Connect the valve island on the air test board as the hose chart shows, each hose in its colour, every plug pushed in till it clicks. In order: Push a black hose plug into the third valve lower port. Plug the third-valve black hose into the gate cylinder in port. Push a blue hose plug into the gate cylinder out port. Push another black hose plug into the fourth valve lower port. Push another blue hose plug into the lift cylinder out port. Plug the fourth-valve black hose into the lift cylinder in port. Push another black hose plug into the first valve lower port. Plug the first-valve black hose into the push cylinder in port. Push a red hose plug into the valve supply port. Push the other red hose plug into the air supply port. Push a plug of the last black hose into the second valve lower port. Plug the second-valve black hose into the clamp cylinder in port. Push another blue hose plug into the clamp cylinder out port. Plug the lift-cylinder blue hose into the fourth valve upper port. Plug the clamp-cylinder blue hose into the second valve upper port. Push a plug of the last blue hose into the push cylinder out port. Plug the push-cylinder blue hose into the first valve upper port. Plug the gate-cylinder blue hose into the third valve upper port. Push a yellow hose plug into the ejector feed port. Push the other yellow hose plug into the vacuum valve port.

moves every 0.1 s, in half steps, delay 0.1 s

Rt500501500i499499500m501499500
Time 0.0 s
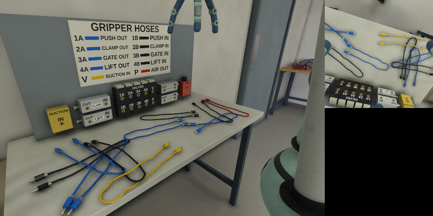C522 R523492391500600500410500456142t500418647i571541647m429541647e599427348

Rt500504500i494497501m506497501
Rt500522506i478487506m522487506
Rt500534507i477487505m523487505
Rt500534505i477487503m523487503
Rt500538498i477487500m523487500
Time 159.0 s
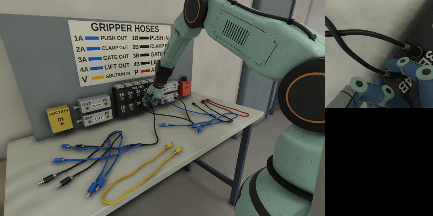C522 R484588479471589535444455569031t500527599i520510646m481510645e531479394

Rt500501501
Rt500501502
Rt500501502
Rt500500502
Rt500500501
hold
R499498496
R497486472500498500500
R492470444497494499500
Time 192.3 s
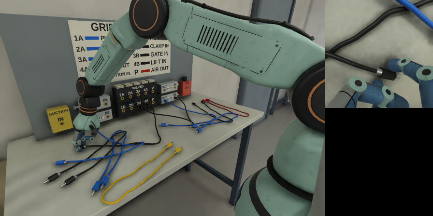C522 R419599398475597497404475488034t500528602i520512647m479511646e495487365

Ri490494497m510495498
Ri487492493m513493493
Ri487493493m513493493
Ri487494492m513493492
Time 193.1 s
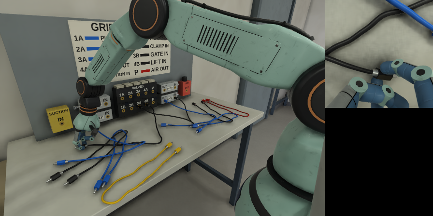C522 R419599398475597497404475488021t500528602i513504643m486504643e495487365

Rt500499497
hold
hold
hold
R503478501
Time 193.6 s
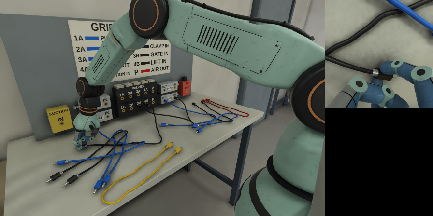C522 R419599398475597497404475488021t500527599i513504643m487505643e495487365

R508454504500504500500
R528436510499522504500
R548430518499542509500
R556442530501558508500
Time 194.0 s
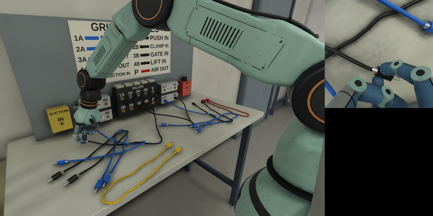C522 R422591399473596499404473495019t500527599i512504642m489505642e499479364

R552466538501568504500
R545482540500570500500
R539488542499570498500
R534492546499568498500
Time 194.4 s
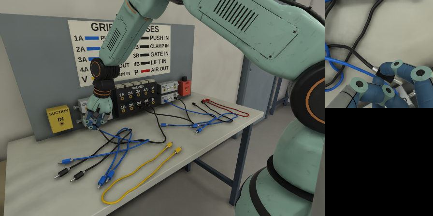C522 R433581407472595513414469540019t500527599i512504642m489505642e507466363

R526496555502564499500
R508508575504542501500
R489524590506518504500
R485544570506506504500
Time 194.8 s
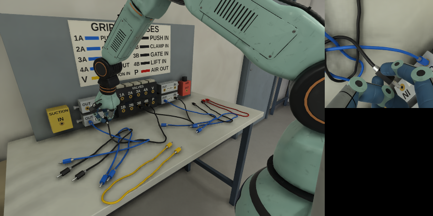C522 R439581420479595524439468572019t500527599i511505642m488505642e508468366

R487554544506500504500
R485542537
R481522538
R487508525
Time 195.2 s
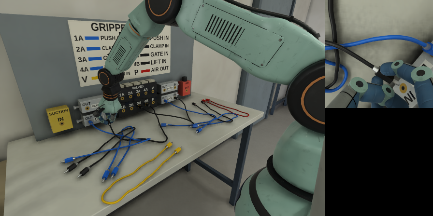C522 R436590433478594527441465573019t500527599i511504642m488504642e504480373

R496502508
hold
hold
hold
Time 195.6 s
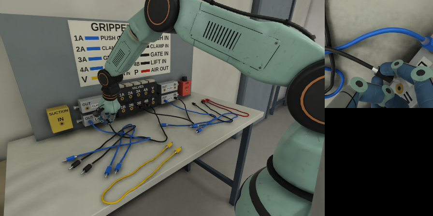C522 R434591436477593527441464572019t500527599i512504642m488504642e504483374

hold
hold
hold
hold
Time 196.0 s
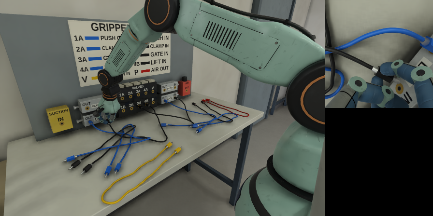C522 R434592436477593528441464572019t500527599i512504642m488504642e504483374

hold
hold
hold
R496500501488500489500
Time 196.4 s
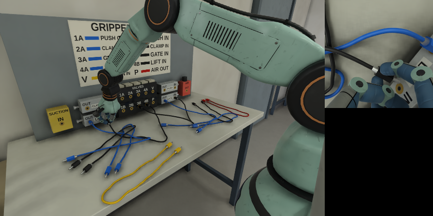C522 R434592436477593528441464572019t500527599i512504642m488504642e504483374

R496498501477500480500
R496498501483500487500
R498500501494500496500
hold
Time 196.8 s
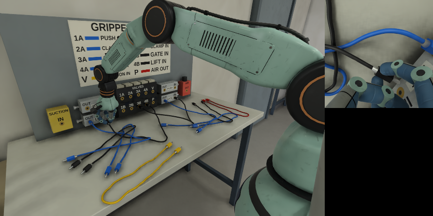C522 R434592436486598517438478576019t500527599i512504642m488504642e502489376

hold
hold
R503494510
R506490519
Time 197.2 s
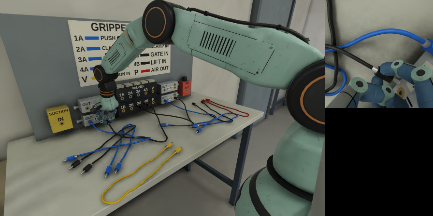C522 R434591436486598517438478576019t500527599i512504642m488504642e502490376

R506492523
R505498522
R502500512
hold
